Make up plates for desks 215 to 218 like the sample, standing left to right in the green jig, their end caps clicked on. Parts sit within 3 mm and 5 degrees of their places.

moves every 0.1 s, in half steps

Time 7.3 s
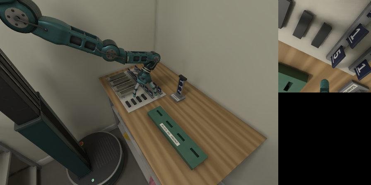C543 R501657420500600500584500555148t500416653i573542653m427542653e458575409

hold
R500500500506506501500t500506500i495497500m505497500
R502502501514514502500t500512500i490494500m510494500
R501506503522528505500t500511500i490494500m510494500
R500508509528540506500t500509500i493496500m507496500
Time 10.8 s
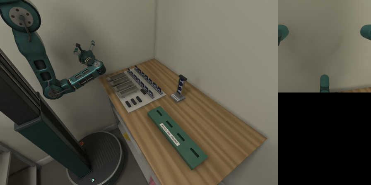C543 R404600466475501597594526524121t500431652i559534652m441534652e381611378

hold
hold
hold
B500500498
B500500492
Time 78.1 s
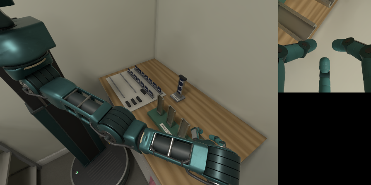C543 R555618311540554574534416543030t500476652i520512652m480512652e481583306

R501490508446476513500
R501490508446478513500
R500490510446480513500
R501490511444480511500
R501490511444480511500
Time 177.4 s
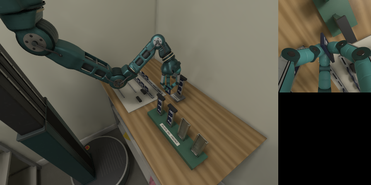C543 R534619381501599485413508549002t500493652i511507652m494504652e466602386

R526466397494502498500
R528468398494500500500
R528476398494500500500
R527484401494500500500
R522496410494500498500
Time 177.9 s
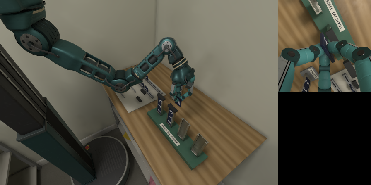C543 R542612355501598481413510549002t500493652i511507652m494504652e473598373

R518504426494500498500
R514510446
R511508461496500499500
R505504479
hold
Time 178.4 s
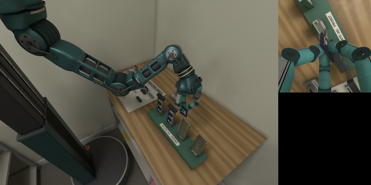C543 R544614343502598478413512548002t500493652i511507652m494504652e473597367

hold
hold
R506510487503498497500
R515520473506498496500
R515524467508498494500
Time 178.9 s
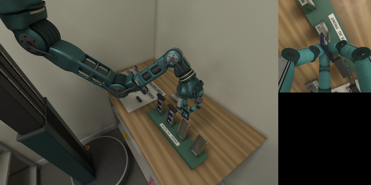C543 R546617340504598480413513548002t500493652i511507652m494504652e473597365

R513520473508498494500
R508520484
R504516495
R500512500m515492490
R502508501
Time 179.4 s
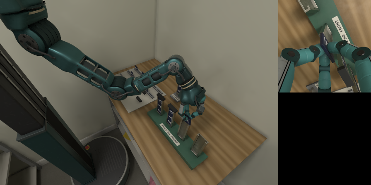C543 R548621337506598483413513548002t500493652i511507652m494504652e472598362

R507504504
R508502507m513492492
R503502511502498501500
R496504513505498504500
R494508504511500506500
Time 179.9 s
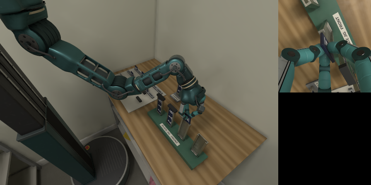C543 R548622340504599486412511547002t500493652i511507652m494504652e472598362

R498514493518500510500
R503518486521500511500
R504520487521500511500i486492493m514492491
R503512491
R501504498505500504500
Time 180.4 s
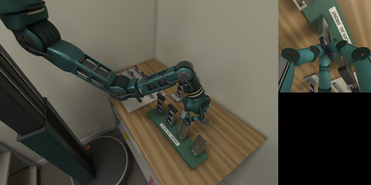C543 R549626337496600500412497548002t500493652i511507653m494504652e475593357

Ri486492492
hold
Rt500507496i489494494m510494494
R501502498t500502499i496498498m504498498
R501504498t500499500i501500500m499500500
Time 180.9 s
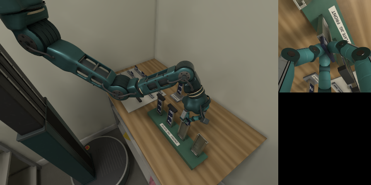C543 R549626337496600501412496548003t500492652i512507653m493504652e476593357

Rt500499500m499501500
R499498502t500498500i501501500m498501500
R499486502t500498500i501501500
R500474500t500493500i504502499m494504500
R500470500t500488500i508505499m489506500
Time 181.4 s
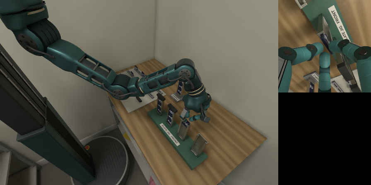C543 R549623337496600501412496548013t500487652i515509653m489506652e476592356

R500470500t500488500m489507500
R500480500i504503500
Rt500496500
hold
hold
R492500523
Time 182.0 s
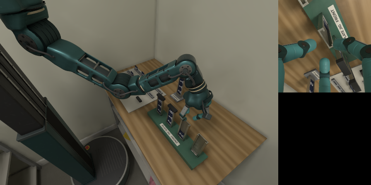C543 R549620337496600501412496548032t500476652i521512653m479512652e477591356

R483500549502500501500
R474498578504500501500
R468496595505500504500
R464496606507500504500
R464498608507500504500
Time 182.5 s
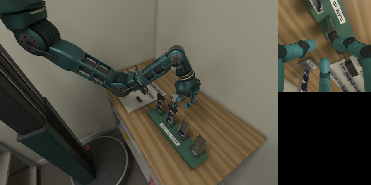C543 R542619357494600504412493548032t500476652i521512653m479512652e474596366

R464500606507500504500
R464502606507502504500
R464504606507500504500
R464508606507500504500
R464516606507500504500
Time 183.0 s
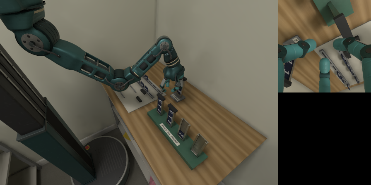C543 R532620386492599510413488548032t500476652i521512653m479512652e470600379

R465522604508500503500
R463526604507500504500
R465528604507500504500
R466528602507500504500
R466528602506500502500
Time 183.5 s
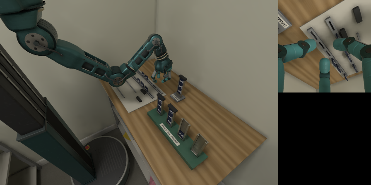C543 R523627413488598516413482547032t500476652i521512653m479512652e463603391

R465528604506500502500
R466528602508500503500
R466528602508502503500
R466528602508502503500
R466528602508500503500
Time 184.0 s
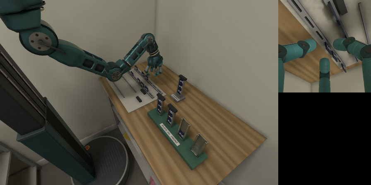C543 R514634441487597521414478546032t500476652i521512653m479512652e457603403

R466528602507500504500
R465528604508500503500
R465528604508500503500
R466530601506500502500
R468532595506500502500
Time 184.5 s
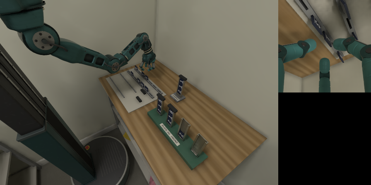C543 R505642468484595526415473545032t500476652i521512653m479512652e454597415

R475540576506500502500
R482548555
R490546530
R498538512503502499500
R501522503
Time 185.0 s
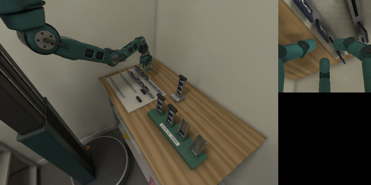C543 R500653481483594529415471544032t500476652i521512653m479512652e453592422

R500506500502500501500
hold
hold
R500516500t500502501i497498500m502499500
R500532500t500504501i495497500m504498500
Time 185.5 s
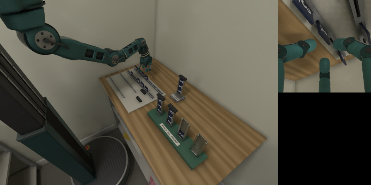C543 R500655481482594529415470544031t500476652i521512653m480512652e453592422

R502536501t500504500
R502532501t500506500i495497500m504498500
R500524500t500506500i495497500m504498500
R500516500t500505500i495497500m504498500
Rt500506500i495497500m504498500
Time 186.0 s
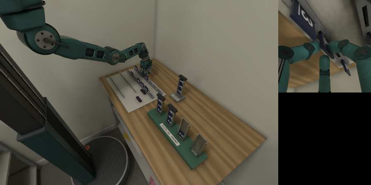C543 R500662482482594529415470544017t500484653i514508653m485509652e454590423

Rt500505500i495497500m504498500
Rt500505500i495497500m504498500
Rt500501500i499499499m505497500
Rt500500499
Rm506497499
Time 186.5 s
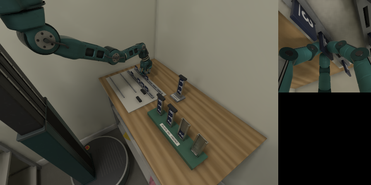C543 R500663482482594529415470544008t500488653i512507654m490506653e454589423

Rm506497499
Rt500501499i497498498m503499498
R500496500t500505498i491495496m507496496
R500476500t500509496i486492492m511494492
R500452500t500510495i484491491m514492491
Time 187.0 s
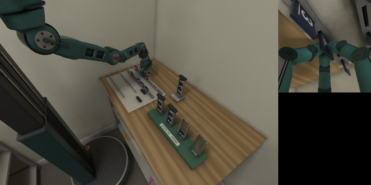C543 R500661482482594529415470544004t500491651i511507653m493504652e454590423

R501428490502500501500
R507416473501498503500m512493492
R517430442499498504500
R529450415497500503500
R534466399495502503500
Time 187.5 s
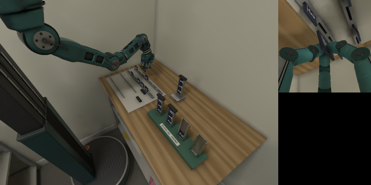C543 R504643471482594529416470544002t500492651i511506653m494503651e454597415

R536470398493502502500
R535472396493500502500
R532470397493500502500
R534470398494500500500
R534472398494498500500
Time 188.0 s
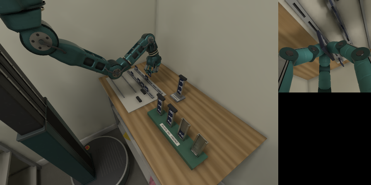C543 R512636447481595525416471546002t500492651i511506653m494503651e459601403

R534472398494498500500
R534470399
R534470399494500498500
R534470398494500498500
R534468398494500498500
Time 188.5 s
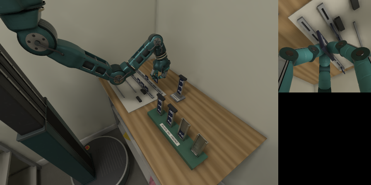C543 R522628417482596520416474547002t500492651i511506653m494503651e465602392

R534468399494498498500
R534470399494498500500
R532470397494500500500
R534470399496500499500
R534470399496500499500
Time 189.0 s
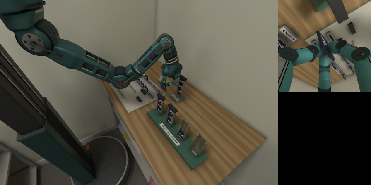C543 R530620390483597516415477547002t500492651i511506653m494503651e472597380

R534472399494498498500
R532474397494498498500
R534476398494500498500
R534480398494500498500
R532490397494500498500
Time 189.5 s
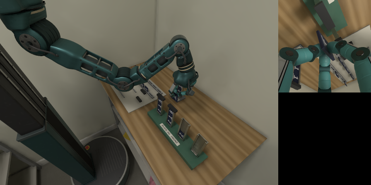C543 R539613363483598512414480548002t500492651i511506653m494503651e479590366

R531500401494500498500
R527508412
R524514428496500499500
R518514447496500499500
R512510464
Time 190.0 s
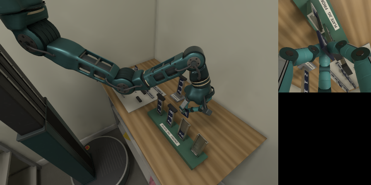C543 R546615341483598509414481548002t500492651i511506653m494503651e482583356

R506506481
hold
hold
hold
R503510492499502497500
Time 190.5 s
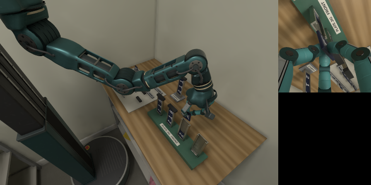C543 R547616339484598508414482548002t500492651i511506653m494503651e482583354

R506522487499504497500
R504526489
R502520494
R501512498
R502508501
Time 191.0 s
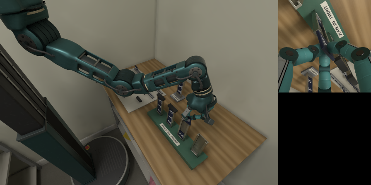C543 R548621337485599508415483550002t500492651i511506653m494503651e481584354

R505504504
R508502509
R504500512502500501500
R496504511506500502500
R495510503511500506500
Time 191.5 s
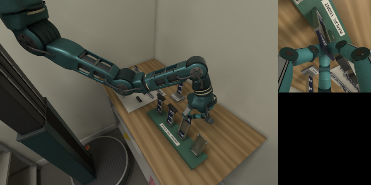C543 R549622339484598510415482550002t500492651i511506653m494503651e481584354

R500516494518500510500
R504520487521500511500
R504520487520500511500
R501514490513500506500
R501504498
